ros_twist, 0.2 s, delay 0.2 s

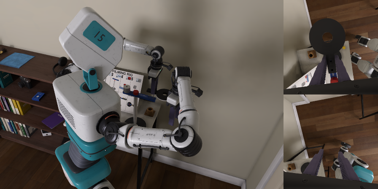R 341 -289 1156, 0 0 -100, -97 -25 0, 48. L 487 19 1075, -1 1 -100, -87 -50 0, 26. Base. Camera -310 -801 1929, 51 60 -61, 78 -63 4

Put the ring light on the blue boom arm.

right_twist: {linear: {x: 0.000, y: 0.000, z: 0.000}, angular: {x: 0.00, y: 0.00, z: 0.00}}
right_gripper: {position: 0.048}
left_twist: {linear: {x: 0.000, y: -0.002, z: -0.005}, angular: {x: 0.00, y: 0.00, z: 0.00}}
left_gripper: {position: 0.000}
cmd_vel: {linear: {x: 0.000, y: 0.000}, angular: {z: 0.00}}
